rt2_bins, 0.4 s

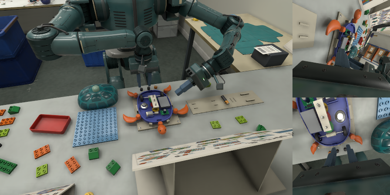R 358 -22 872, 0 0 -100, -10 -100 0, 32. L 449 100 868, 3 -81 -58, 2 -58 81, 0. Base. Camera 874 -155 1316, -68 19 -71, 28 96 -2

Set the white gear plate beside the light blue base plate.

0 184 136 139 128 128 128 181 128 128 128 128 128 128 255 128 128 128
